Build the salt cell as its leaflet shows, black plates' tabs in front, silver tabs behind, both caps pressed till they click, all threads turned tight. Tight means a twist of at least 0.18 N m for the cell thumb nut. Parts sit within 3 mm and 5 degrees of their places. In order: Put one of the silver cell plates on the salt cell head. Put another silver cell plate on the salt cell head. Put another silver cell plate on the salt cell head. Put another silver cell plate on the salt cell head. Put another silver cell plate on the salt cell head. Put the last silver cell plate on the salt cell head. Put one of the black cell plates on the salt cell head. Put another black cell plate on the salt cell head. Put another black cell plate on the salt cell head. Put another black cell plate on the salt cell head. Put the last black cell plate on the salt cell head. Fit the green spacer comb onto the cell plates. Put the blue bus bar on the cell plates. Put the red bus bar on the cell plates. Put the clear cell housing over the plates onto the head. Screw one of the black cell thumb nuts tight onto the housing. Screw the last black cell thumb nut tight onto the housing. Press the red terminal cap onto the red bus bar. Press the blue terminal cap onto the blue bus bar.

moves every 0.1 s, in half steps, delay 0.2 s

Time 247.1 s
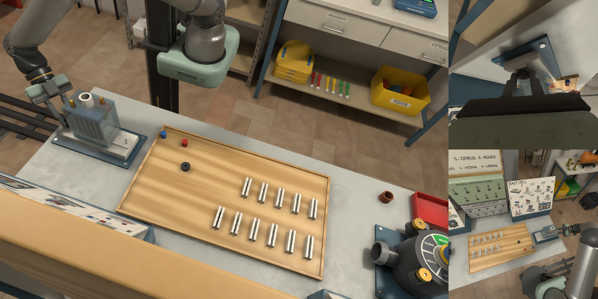C554 R402675388544572447576501565026e440572424

R500502500502538498500
R502502502502518498500
hold
hold
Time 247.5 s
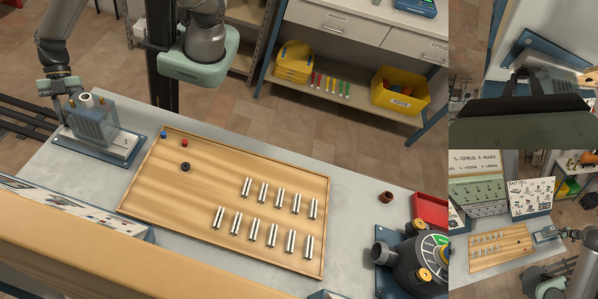C554 R401675387519573434596501529026e447563426

R502502502502500498510
R502502502502500498509
hold
hold
R502500500500496500500
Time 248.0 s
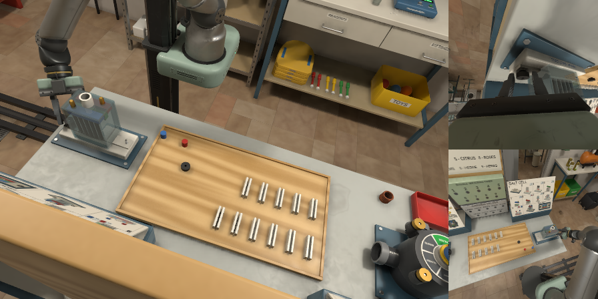C554 R401675388519573434596500528035e448563426

R502500498500480500500
R502500498500460500500
R504500501500430500500
R505500505500406500500
